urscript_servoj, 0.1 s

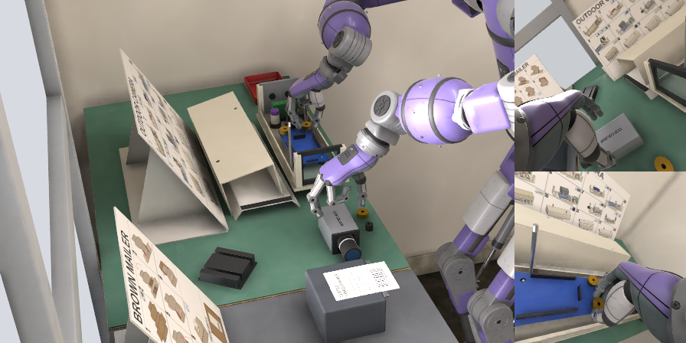R joints 88 44 -85 124 35 -104 110, 454 -154 38, 0 1 -100, 82 -57 0, 19, tips 14 29 124, 24 62 126, 6 63 125, -10 43 56. L joints 120 57 -120 121 41 -57 84, 489 195 42, 0 0 -100, -100 1 0, 70, tips 15 -4 125, 24 -89 126, 7 -90 125, -10 -41 66. Torso joints 463. Base. Camera 900 1457 959, -17 -83 -53, -97 23 -6
servoj([1.5432, 0.7653, -1.4790, 2.1693, 0.6098, -1.8157, 1.9161]) # right
rq_move(205) # right
set_thumb([0.014, 0.029, 0.124]) # right
set_index([0.024, 0.062, 0.126]) # right
set_middle([0.006, 0.063, 0.125]) # right
set_ring([-0.010, 0.043, 0.056]) # right
servoj([2.0942, 0.9875, -2.0948, 2.1165, 0.7135, -1.0015, 1.4675]) # left
rq_move(68) # left
set_thumb([0.015, -0.004, 0.125]) # left
set_index([0.024, -0.089, 0.126]) # left
set_middle([0.007, -0.090, 0.125]) # left
set_ring([-0.010, -0.041, 0.066]) # left
set_torso([0.463])
set_base([0.000, 0.000, 0.0000])

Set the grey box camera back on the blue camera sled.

servoj([1.5476, 0.7624, -1.4813, 2.1639, 0.6150, -1.8123, 1.8945]) # right
rq_move(200) # right
set_index([0.024, 0.064, 0.126]) # right
set_middle([0.006, 0.065, 0.125]) # right
set_ring([-0.010, 0.042, 0.056]) # right
servoj([2.0938, 0.9877, -2.0949, 2.1152, 0.7140, -0.9998, 1.4666]) # left
set_base([0.000, 0.000, 0.0002])
